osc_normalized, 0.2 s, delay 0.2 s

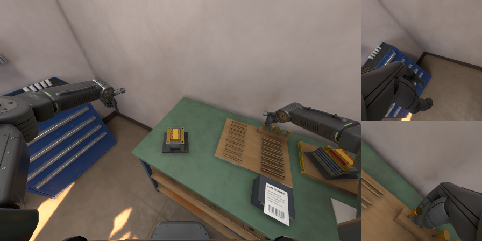R 614 -507 934, -1 1 -100, 89 -45 -2, 6, tips 13 26 105, 13 53 106, 5 36 62, -8 34 56, -18 33 51. L 672 375 1005, -4 -8 -100, -79 -61 8, 16, tips 13 -19 104, 12 -59 105, 5 -37 63, -9 -34 56, -18 -32 50. Base. Head 0 46. Camera 135 0 1464, 69 0 -72, 0 -100 0

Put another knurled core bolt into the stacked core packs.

[0.003, 0.001, 0.035, 0.000, 0.000, 0.000, 1.00, 0.000, 0.019, -0.010, 0.004, -0.015, -0.011, 0.000, 0.001, -0.006, 0.000, 0.000, 0.000, 0.000, 0.000, -0.006, 0.000, 0.000, 0.000, 0.000, 0.000, 0.000, 0.60, 0.000, 0.000, 0.000, 0.000, 0.000, 0.000, 0.000, 0.000, 0.000, 0.000, 0.000, 0.000, 0.000, 0.000, 0.000, 0.000, 0.000, 0.000, 0.000, 0.000]
